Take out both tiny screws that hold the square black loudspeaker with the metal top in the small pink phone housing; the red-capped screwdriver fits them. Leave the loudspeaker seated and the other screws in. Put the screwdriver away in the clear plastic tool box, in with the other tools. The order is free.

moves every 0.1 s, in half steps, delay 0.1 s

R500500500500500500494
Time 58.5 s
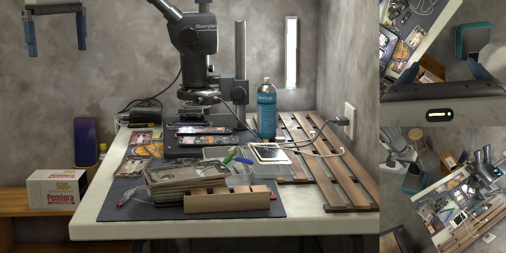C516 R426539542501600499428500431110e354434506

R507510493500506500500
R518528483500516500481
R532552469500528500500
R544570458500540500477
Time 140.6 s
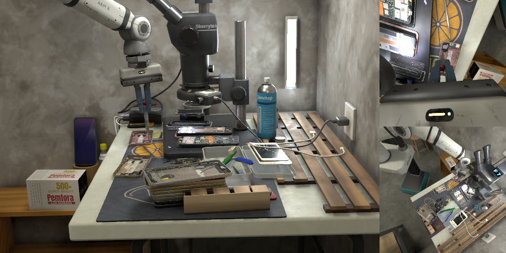C516 R463592621508600500407507463010e399497560

R501502497494386502500
R501502497494386502500
R499504498493386500500
R497504499492388498500
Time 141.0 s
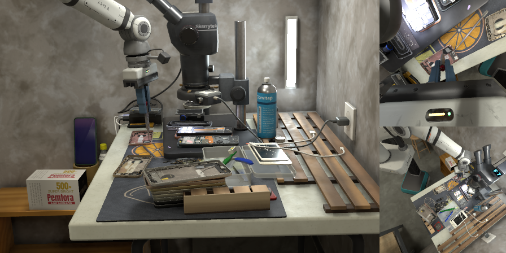C516 R462592621507600500474502403010e399496560

R499502498493388500500
R502502499492386503500
R500504500491386501500
R502502499493386500500
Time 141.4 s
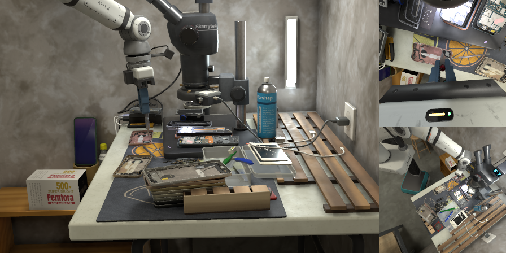C516 R463592620507600500552496415010e399497560

R501502497494386499500
R500504500493386500500
R502502499493388500500
R502502499493388500500
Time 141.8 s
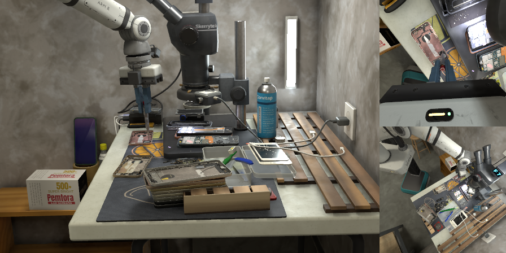C516 R463592620507600500598493480010e399496560

R500504500493386500500
R501502502493386500500
R501502502493386500500
R500502500494394499500
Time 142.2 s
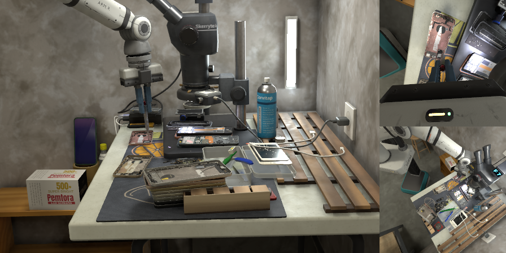C516 R463592620507600499587494549010e399497560

R500494500497432499500
R501486502498480501500
R502486499503540501500
R500492500504586499500
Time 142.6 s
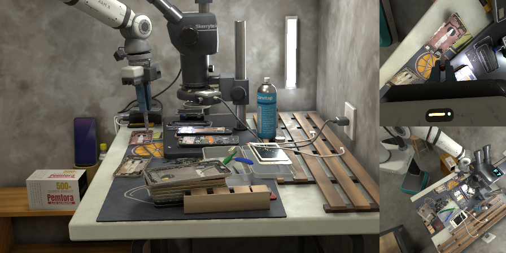C516 R463590620507600500569495572010e399496560

R498498497507610500500
R497502499507614500500
R497500499507614500500
R498500501506612501500
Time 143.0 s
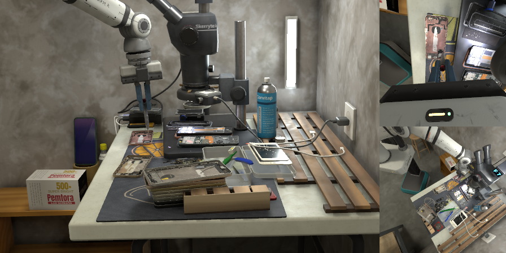C516 R463590620507600500599493510010e399495559

R499500503506612501500
R500500500507612500500
R500498500507614500500
R498498501507614500500
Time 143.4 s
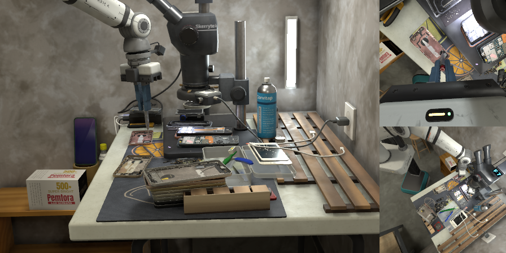C516 R463590620507600500568495427010e399495560

R498500501507614500500
R498500501507614500500
R500498500507614500500
R501500502507612500500
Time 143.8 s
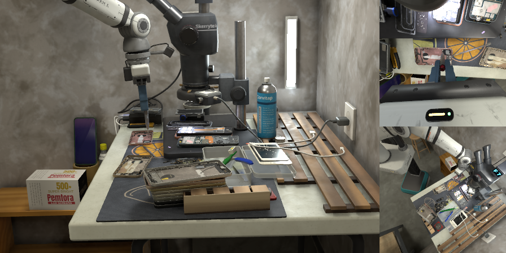C516 R462590621507600500493500400010e398495560

R501500502507612500500
R501500502507614500500
R500500500507614500500
R502500499507614500500
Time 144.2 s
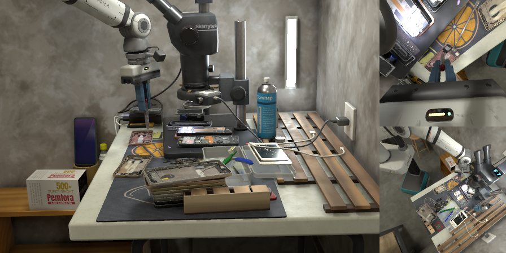C516 R463590621507600500423505437010e399496560

R502498499507614500500
R503498501507614500500
R500500500507612500500
R500500500507606500500
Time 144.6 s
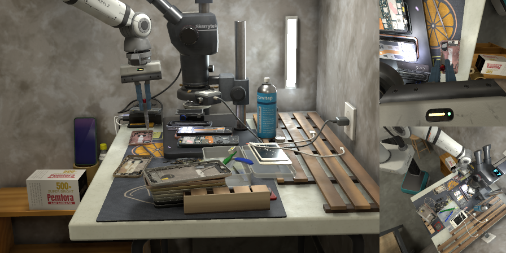C516 R463590621507600500401507513010e399496560

R500498500504568499500
hold
R500500500500504500500
hold
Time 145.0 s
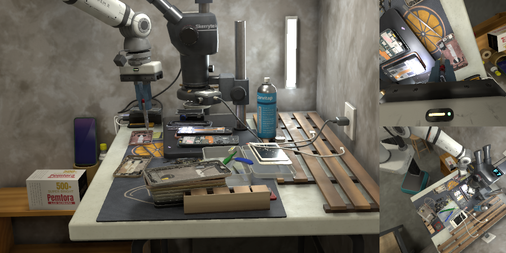C516 R463590621507600500410507542010e399496560

hold
R502508499
R501516497500494500500
R499514498497456499500
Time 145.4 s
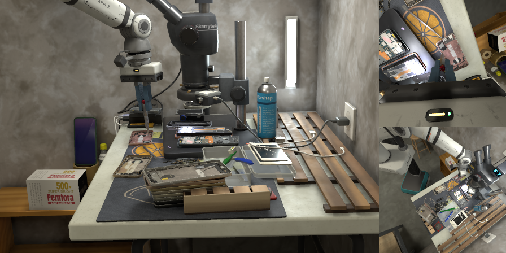C516 R463591621507600500409506542010e399496560

R498504501494414499500
R498504501493392500500
R498504501493388500500
R497504499493386500500
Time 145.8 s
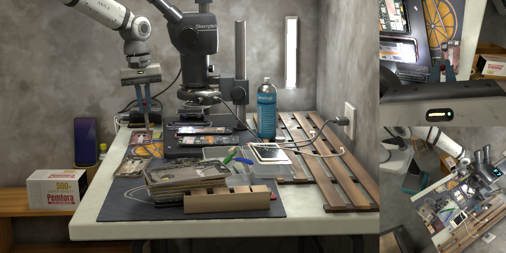C516 R463592621508600500404507474010e399497560

R497504499493386500500
R498504501491386501500
R500504500492388503500
R501504497494388502500
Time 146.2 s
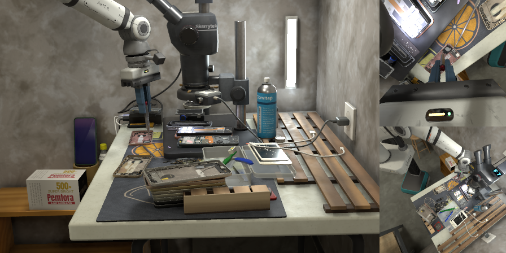C516 R463592621507600500453503412010e399497560

R501504497494386502500
R499504498493386500500
R499504498492386498500
R499504498492386498500
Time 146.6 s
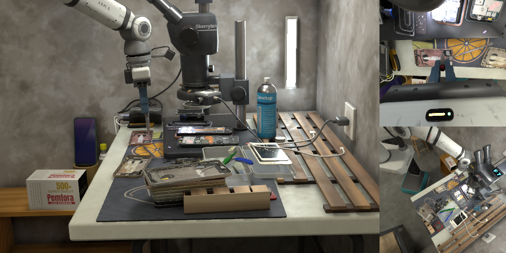C516 R463592621507600500521499402010e399497560

R501504497493386500500
R501504497493388500500
R501504497493388500500
R501504497492386498500
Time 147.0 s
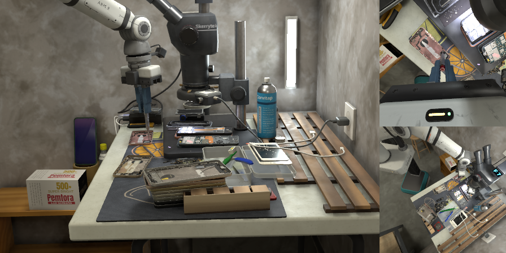C516 R463592620507600501585494448010e399496560

R500502500492394498500
R499492498494432499500
R499484498497472499500
R500484500
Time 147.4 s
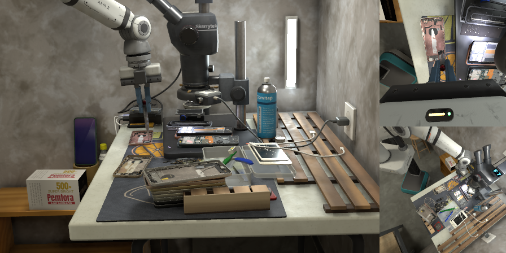C516 R463591620507600500600493507010e399495560

hold
hold
hold
hold
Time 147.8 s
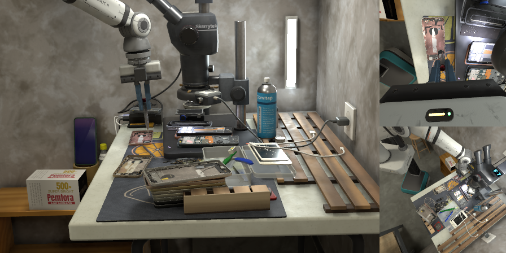C516 R463590620507600500599493507010e399495560

hold
hold
R503490501502520499500
R504482507504542495500
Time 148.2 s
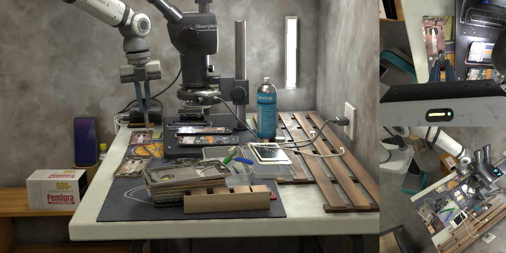C516 R463589620508600500600492502010e398495559

R507478517507570488500
R510480525510592483500
R512486533514604478500
R516492538519606475500
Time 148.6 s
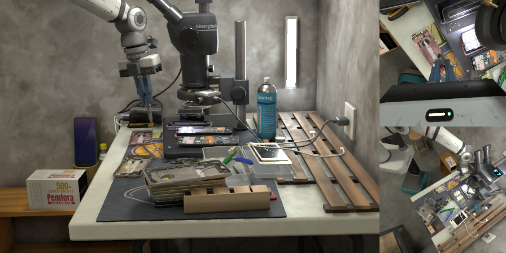C516 R465586624517599500587485453010e397493561

R519502543525608473500
R525504544531606474500
R524510542530594477500
R522512536528578481500
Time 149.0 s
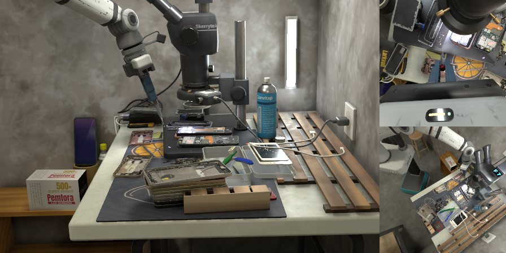C516 R469586634536593499520492402010e393499567

R513514523518548488500
R506510508508520494500
R503506501
hold
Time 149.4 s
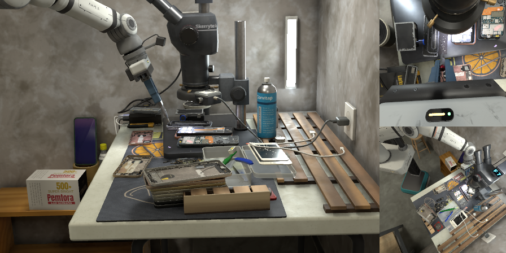C516 R471588637541591499498500400010e393504569

hold
hold
R488482493498496501500
R474464484495488503500
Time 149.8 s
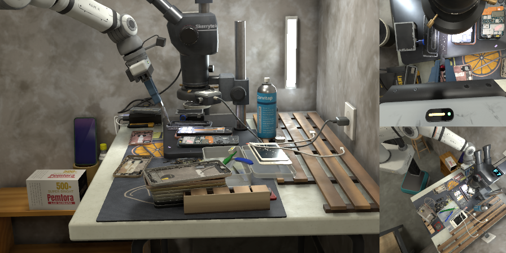C516 R471589637541591499498499400010e393504569

R453450459490472507500
R441450434485456513500
R451456413480450516500
R473466400479448519500
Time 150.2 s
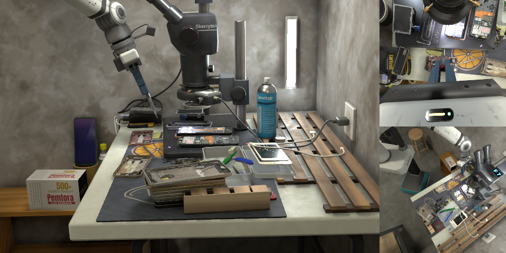C516 R461579627536593500522492403010e389486563

R503480390479450522500
R519486381480452521500
R529488379481452522500
R532488379483454521500
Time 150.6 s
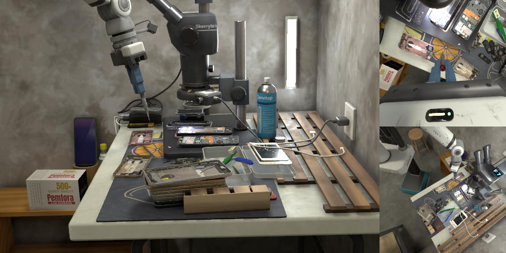C516 R463575601521598496560484422010e392472548

R539494387483456518500
R550502396482456517500
R569512410478460515500
R584522424473464511500
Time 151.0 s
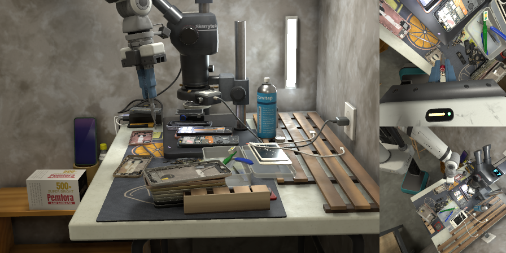C516 R472574581512599489581484443010e397471541

R591526431472466509500
R594526432473466511500
R595526431475466512500
R592526433476468511500
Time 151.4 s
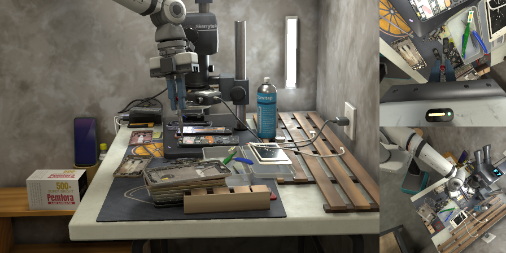C516 R494580565508595471594483471010e413493538

R572522446480474509500
R551516461485480506500
R527508479
hold
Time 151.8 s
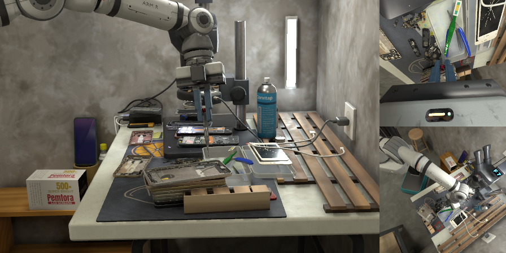C516 R505584556508592462598486486010e420510537

R500498500500500500500
hold
hold
R500518500500500500508
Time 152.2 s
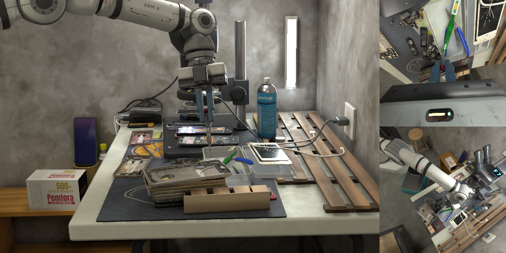C516 R505583556508592462598486486010e420511537

R501536497500502500500
R502550496
R502544496500502500500
R501532497
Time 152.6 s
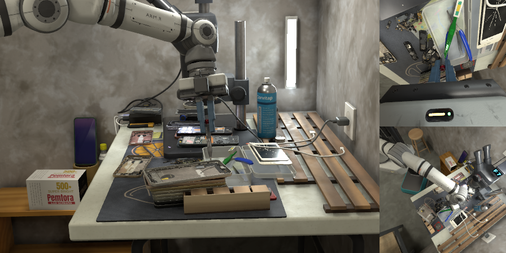C516 R506591555507592461598486486011e421515537

R501520502500502500508
R502514511504500499500
R503512519511498498500
R506516523518498498508
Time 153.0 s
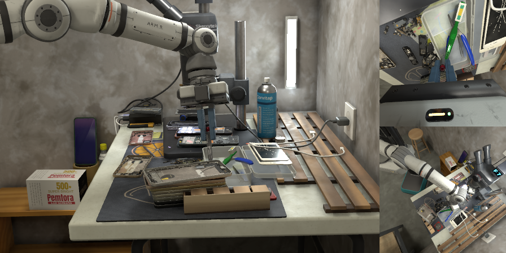C516 R506595557508593464598486485011e421519537

R507518524521498498500
R508520526522498497500
R510524529522498497500
R512526528523496499500
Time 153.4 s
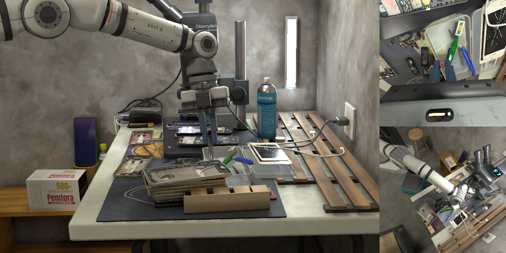C516 R508599563510597478598487485011e422518536

R510530525523496499500
R507530522524498496500
R508530519524498496500
R508530516516498499500
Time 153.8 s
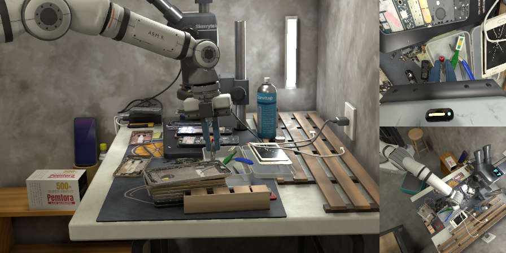C516 R509606568511599494598488485011e423518534

R508530512510498500500
R504526509
R502520506
R501516504
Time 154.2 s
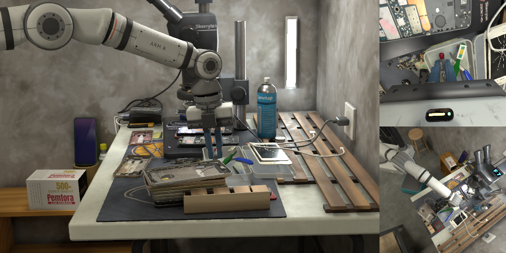C516 R510611570511599498598489485011e423525534

R502514503
R501508502
hold
hold
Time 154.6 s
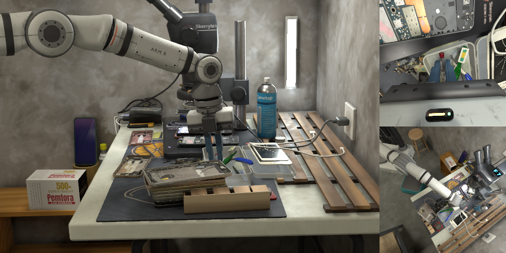C516 R510613570511599498598489485011e423527534

hold
R500500500500502500510
R500500500500502500507
hold
hold
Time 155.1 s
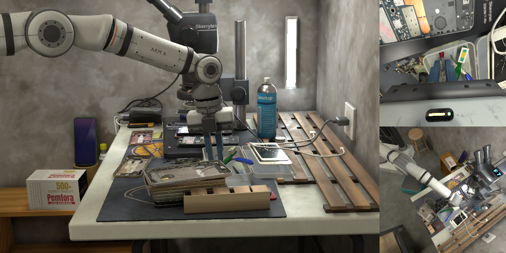C516 R510613570511599498598489485018e423527534

R500492500
R500482500
R500464500
R500444500
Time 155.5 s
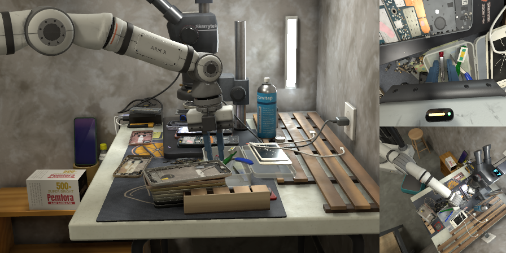C516 R510611570511599498598489484018e423524534

R503426501500498500505
R500416500
R500414500499500503510
R500418500
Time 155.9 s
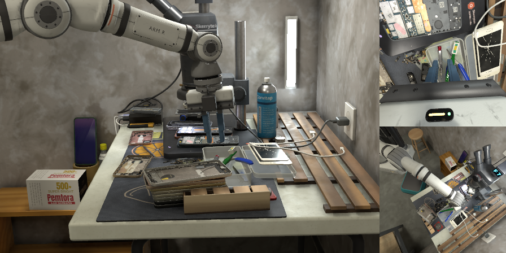C516 R511595570511599499598489485027e422514533

R500438500500500500506
R500458500
R499476498
R500490500
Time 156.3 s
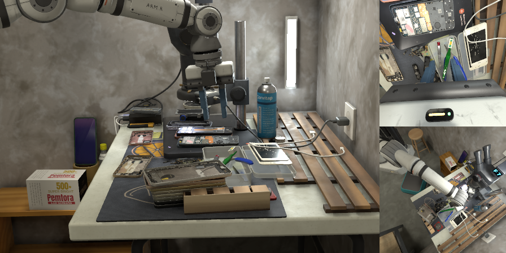C516 R511584570511599499598489485034e421509533

hold
hold
hold
hold
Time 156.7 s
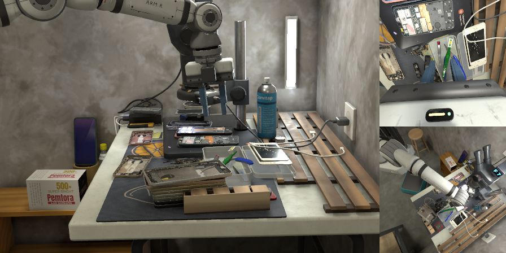C516 R511583570510599498598489485034e421509533

hold
hold
hold
hold
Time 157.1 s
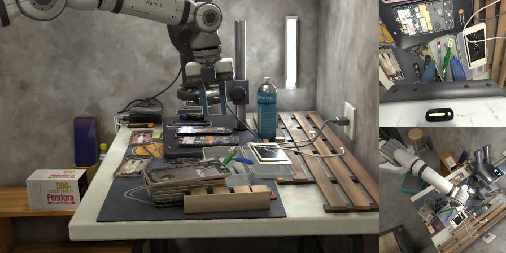C516 R511583570510599498598489485034e421509533

hold
hold
hold
hold
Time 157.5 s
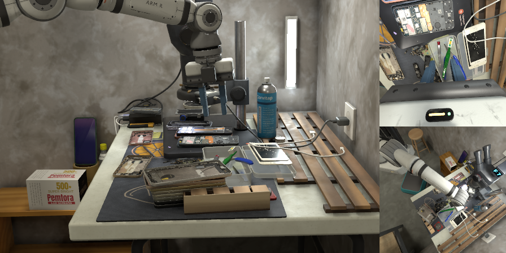C516 R511583570510599498598489485034e421509533

done
